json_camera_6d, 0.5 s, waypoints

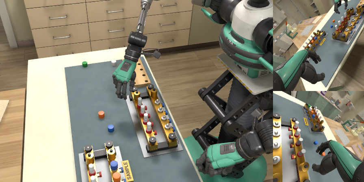R -38 6 1281, 0 76 65, -52 55 -65, 42, tips 15 18 124, 24 75 126, 6 75 125, -10 40 66, -21 39 60. L 234 235 920, 0 76 65, 98 13 -16, 42, tips 15 -18 124, 24 -75 126, 6 -75 125, -9 -40 66, -21 -39 60. Base. Camera 945, 0 -76 -65
{"right": {"position": [-0.038, 0.006, 1.281], "rotation": [0.851, 0.339, -0.400, -0.525, 0.550, -0.650], "gripper": 0.042, "thumb": [0.015, 0.018, 0.124], "index": [0.024, 0.075, 0.126], "middle": [0.006, 0.075, 0.125], "ring": [-0.010, 0.040, 0.066], "little": [-0.021, 0.039, 0.060]}, "left": {"position": [0.234, 0.235, 0.920], "rotation": [0.204, -0.639, 0.742, 0.979, 0.130, -0.157], "gripper": 0.042, "thumb": [0.015, -0.018, 0.124], "index": [0.024, -0.075, 0.126], "middle": [0.006, -0.075, 0.125], "ring": [-0.009, -0.040, 0.066], "little": [-0.021, -0.039, 0.060]}, "base": [0.000, 0.000, 0.000]}

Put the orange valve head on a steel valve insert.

{"right": {"position": [-0.146, 0.069, 1.289], "rotation": [0.847, 0.341, -0.409, -0.532, 0.541, -0.651], "gripper": 0.041, "thumb": [0.015, 0.018, 0.124], "index": [0.024, 0.075, 0.125], "middle": [0.006, 0.075, 0.125], "ring": [-0.010, 0.040, 0.066], "little": [-0.021, 0.039, 0.059]}, "left": {"position": [0.234, 0.235, 0.920], "rotation": [0.204, -0.639, 0.741, 0.979, 0.131, -0.157], "gripper": 0.041, "thumb": [0.015, -0.018, 0.124], "index": [0.023, -0.074, 0.126], "middle": [0.006, -0.075, 0.125], "ring": [-0.009, -0.040, 0.066], "little": [-0.021, -0.039, 0.060]}, "base": [0.000, 0.000, 0.000]}
